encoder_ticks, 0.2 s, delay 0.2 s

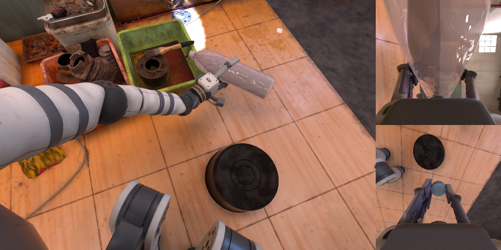R joints 153 63 95 135 108 99 -165, 381 -223 505, 0 -1 -100, 85 -53 1, 31. L joints 88 11 85 37 -95 48 76, 677 56 216, 91 -42 0, 0 -1 100, 75. Torso joints 22. Camera 233 24 730, 33 15 -93, 42 -91 0
3790,2767,3134,3582,3282,3172,175,31,3046,2171,3017,2472,964,2589,2910,75,22

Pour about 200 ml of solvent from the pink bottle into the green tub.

3791,2768,3134,3583,3282,3172,176,0,3047,2174,3018,2477,966,2588,2909,70,22
